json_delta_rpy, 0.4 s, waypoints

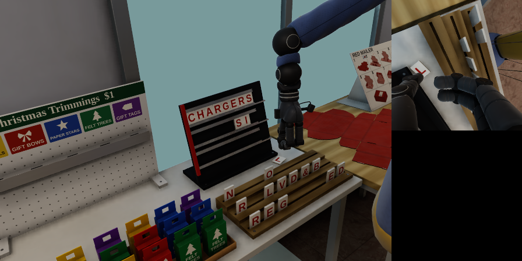R 562 -322 83, -15 10 -98, -80 58 18, 40, tips 0 -87 177, 15 -26 135, -15 -23 144. Camera 78 490 627, 69 -58 -43, -67 -74 -9

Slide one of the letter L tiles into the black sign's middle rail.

{"arm": {"grip": 0.36, "thumb": {"thumb_x": 0.0, "thumb_y": -16.4, "thumb_z": -6.6}, "index": {"index_x": 0.0, "index_y": -0.3, "index_z": -10.9}, "middle": {"middle_x": 0.0, "middle_y": -3.2, "middle_z": -12.4}}}
